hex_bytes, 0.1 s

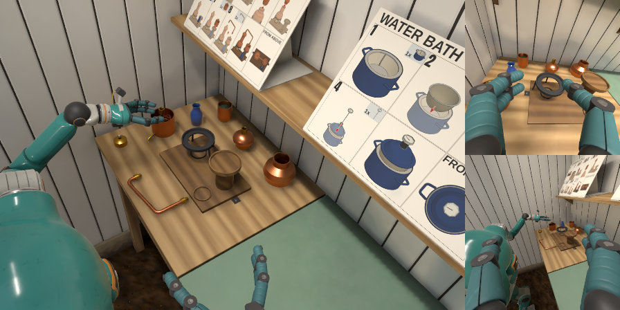R 1 551 294, -36 6 93, 93 10 35, 126, tips 0 -75 146, 12 74 147, -12 74 147. L -213 765 943, 85 30 43, 49 -14 -86, 61, tips 0 40 146, 12 -38 146, -12 -38 146. Base. Camera 966, 3 71 71, 100 -5 0

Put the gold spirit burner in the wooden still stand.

80080080080080080000080080080080080080080080080077970C80B8E88047FD7358008008008007F37FF8007F37FF800800800
